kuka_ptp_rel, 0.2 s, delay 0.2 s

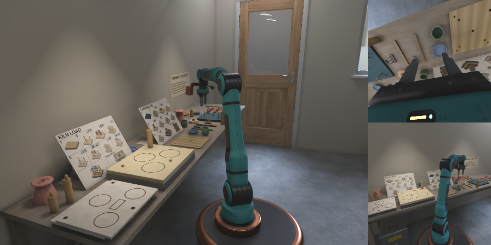R joints 79 10 84 0 86 -53, 201 -690 237, 0 0 -100, 44 90 0, 62. Base. Camera 331 1277 648, 1 -96 -27, -100 0 -3

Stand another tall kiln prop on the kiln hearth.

PTP_REL {A1 2.61, A2 3.55, A3 -4.58, A4 0.00, A5 1.02, A6 -2.61}
